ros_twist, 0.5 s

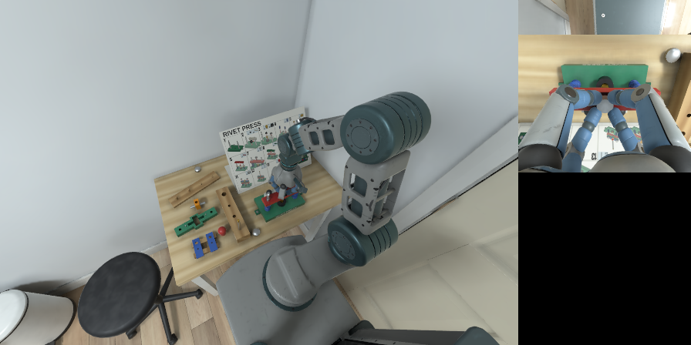R 341 -163 125, 0 0 -100, 72 69 0, 20, tips 0 -19 157, 20 0 157, 0 21 157, -20 0 157. Base. Head -28 52. Camera 6 128 794, 55 -29 -79, -47 -88 0

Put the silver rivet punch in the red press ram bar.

twist: {linear: {x: 0.002, y: 0.000, z: -0.004}, angular: {x: 0.00, y: 0.00, z: 0.00}}
gripper: {position: 0.030}
thumb: {thumb_x: 0.000, thumb_y: -0.033, thumb_z: 0.011}
index: {index_x: 0.042, index_y: 0.000, index_z: 0.016}
middle: {middle_x: 0.000, middle_y: 0.045, middle_z: 0.018}
ring: {ring_x: -0.044, ring_y: 0.000, ring_z: 0.017}
cmd_vel: {linear: {x: 0.000, y: 0.000}, angular: {z: 0.000}}
head: {pan: 0.00, tilt: 0.00}
